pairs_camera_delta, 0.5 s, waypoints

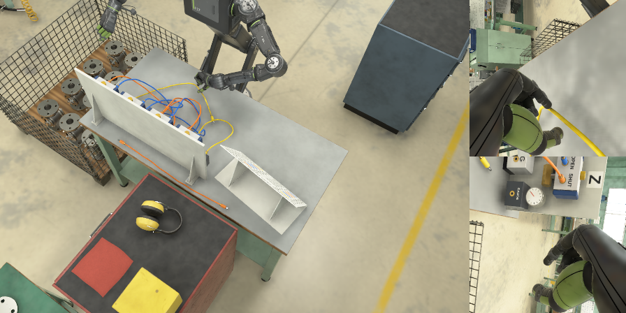R -678 -608 2009, -75 45 49, 21 86 -47, 17, tips 15 24 124, 15 69 126, 7 44 74, -10 40 66, -21 39 59. L -191 -370 2137, -60 44 67, 10 87 -48, 17, tips 15 -24 124, 15 -70 125, 6 -43 74, -10 -40 66, -21 -39 59. Base. Camera 2550, 3 -48 -88

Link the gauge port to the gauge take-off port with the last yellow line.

R: position x=+0 y=+0 z=+0 rotation rx=+0.0 ry=+0.1 rz=+0.0 grip=+1 thumb thumb_x=+1 thumb_y=+0 thumb_z=+0 index index_x=+0 index_y=+0 index_z=-1 middle middle_x=+0 middle_y=+0 middle_z=+0 ring ring_x=+0 ring_y=+0 ring_z=+0 little little_x=+0 little_y=+0 little_z=+0 | L: position x=+17 y=+7 z=-26 rotation rx=-1.5 ry=-10.9 rz=-18.1 thumb thumb_x=+0 thumb_y=+0 thumb_z=+0 index index_x=+0 index_y=+0 index_z=+0 middle middle_x=+0 middle_y=+0 middle_z=+0 ring ring_x=+0 ring_y=+0 ring_z=+0 little little_x=+0 little_y=+0 little_z=+0 | base forward=+0 left=+0 turn_left=+0.0
